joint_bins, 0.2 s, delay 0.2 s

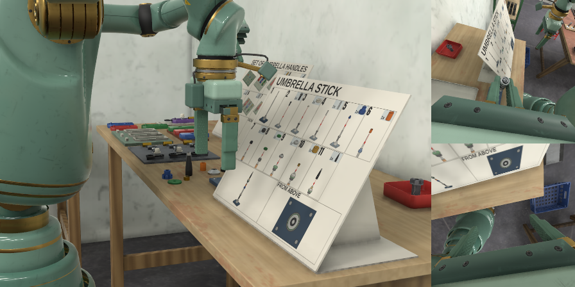R joints 13 130 -32 140 113 -49 46, 291 -407 161, 0 0 -100, 0 -100 0, 110. L joints 99 28 -79 106 -95 63 -32, 471 -61 292, 0 -73 -68, -100 0 0, 14. Torso joints 252. Base. Camera -29 -1226 353, 36 91 -19, 93 -36 1

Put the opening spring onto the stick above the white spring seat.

128 128 128 128 128 128 128 255 120 129 124 129 123 121 127 20 128 128 128 128
